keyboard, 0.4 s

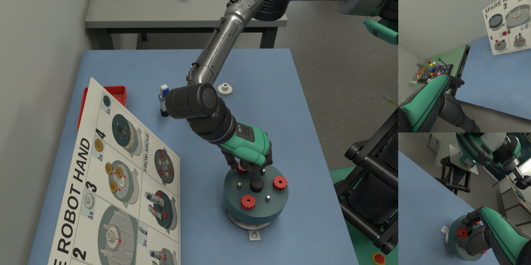R 99 575 380, 0 100 -1, 100 0 3, 17, tips 15 31 124, 24 62 125, 5 63 125, -10 43 56, -22 41 51. L 342 445 76, 0 100 0, 75 0 66, 96, tips 15 12 123, 21 -106 124, 4 -106 125, -12 -107 122, -28 -104 102. Base. Camera 686, 2 78 62, 100 -2 0

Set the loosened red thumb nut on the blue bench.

R> r2 s1 q10 x14
